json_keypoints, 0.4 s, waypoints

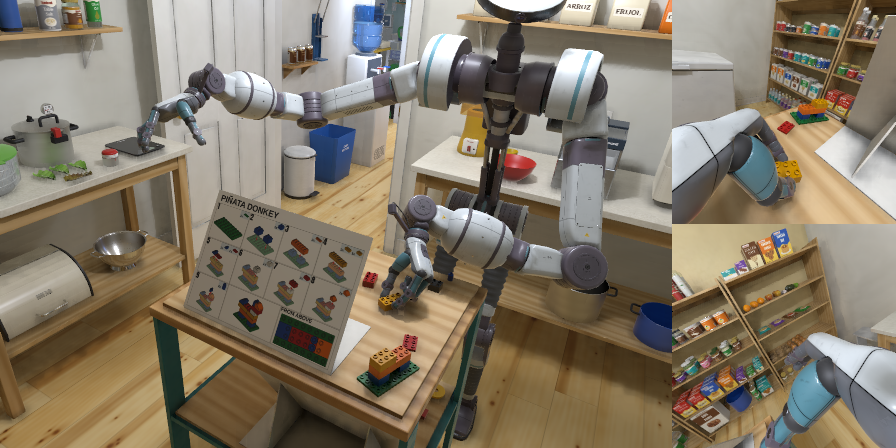R 680 -692 1200, 52 62 -59, 77 -64 0, 119, tips 21 -14 152, 30 130 154, 6 130 155. L 594 -51 900, 58 -30 -76, -45 -89 1, 14, tips 21 -32 153, 23 -77 155, 9 -54 83. Base. Camera 1573 311 1628, -78 -43 -45, -51 86 6
{"right": {"points": [617.5, -766.2, 1270.8, 627.1, -647.2, 1200.1, 733.4, -736.7, 1200.5], "thumb": [21.3, -13.6, 151.9], "index": [29.9, 129.6, 153.6], "middle": [5.8, 130.3, 154.5]}, "left": {"points": [523.9, -15.3, 990.6, 586.1, -66.2, 899.9, 601.4, -35.9, 899.7], "thumb": [21.3, -31.5, 152.9], "index": [23.4, -77.4, 154.8], "middle": [9.1, -54.4, 83.2]}, "base": [0.0, 0.0, 0.000]}

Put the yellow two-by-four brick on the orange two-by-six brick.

{"right": {"points": [617.5, -766.2, 1271.0, 627.0, -647.3, 1200.3, 733.3, -736.8, 1200.7], "thumb": [21.2, -13.5, 151.9], "index": [30.0, 129.5, 153.6], "middle": [5.7, 130.2, 154.5]}, "left": {"points": [558.0, 2.1, 1036.0, 624.9, -40.6, 945.4, 633.3, -22.5, 945.3], "thumb": [22.9, -50.9, 148.1], "index": [26.2, -58.9, 149.1], "middle": [9.1, -54.9, 79.3]}, "base": [0.0, 0.1, 0.000]}
